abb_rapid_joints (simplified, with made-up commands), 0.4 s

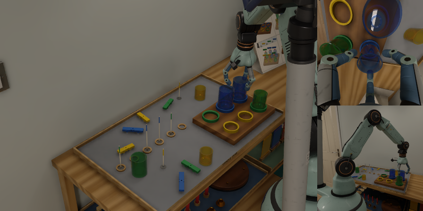R joints 35 24 101 7 47 -21, 390 -283 112, 0 0 -100, 95 -31 0, 67, tips 0 -43 146, 35 21 146, -36 21 147. Torso joints 246. Base. Camera -315 882 948, 57 -58 -58, -72 -70 -1
MoveAbsJ [35.1,23.8,101.3,7.2,47.4,-21.4], v10, fine, tool0;
g_MoveTo 67.4;
Set_thumb [0.0,-42.6,146.4];
Set_index [35.4,20.8,146.4];
Set_middle [-35.9,20.9,146.7];
Set_torso [246.0];
Set_base [0.0,0.0,0.0];

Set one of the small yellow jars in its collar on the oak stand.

MoveAbsJ [35.2,22.5,100.5,7.0,49.4,-21.2], v20, fine, tool0;
g_MoveTo 68.2;
Set_thumb [0.0,-41.8,146.4];
Set_index [37.0,20.7,146.4];
Set_middle [-36.9,20.7,146.8];
Set_base [-0.2,0.2,0.0];
